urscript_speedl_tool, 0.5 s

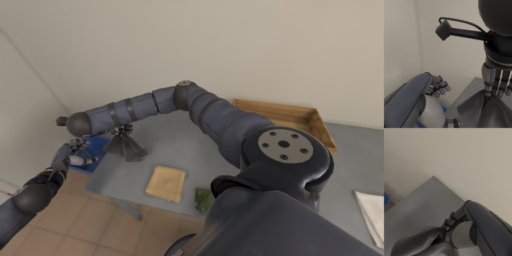R -302 492 416, 2 99 10, 16 -11 98, 0, tips 16 39 125, 21 54 126, 3 52 127, -13 47 121, -28 49 109. L -387 486 319, 33 70 63, 65 32 -69, 59, tips 15 -10 124, 21 -84 125, 4 -84 125, -13 -84 122, -27 -87 110. Base. Head -50 48. Camera 716, 0 74 67, 100 0 0

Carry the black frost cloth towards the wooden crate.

speedl(in_tool([0.000, 0.000, 0.000, 0.00, 0.00, 0.00]), a=5) # right
rq_move(255) # right
set_thumb([0.000, 0.000, 0.000]) # right
set_index([0.000, 0.000, 0.000]) # right
set_middle([0.000, 0.000, 0.000]) # right
set_ring([0.000, 0.000, 0.000]) # right
set_little([0.000, 0.000, 0.000]) # right
speedl(in_tool([0.012, -0.011, 0.009, -0.01, 0.08, -0.02]), a=5) # left
rq_move(98) # left
set_thumb([0.000, 0.000, 0.000]) # left
set_index([0.000, 0.000, 0.000]) # left
set_middle([0.000, 0.000, 0.000]) # left
set_ring([0.000, 0.000, 0.000]) # left
set_little([0.000, 0.000, 0.000]) # left
set_base([0.000, 0.000, 0.000])
set_head([0.00, 0.00])
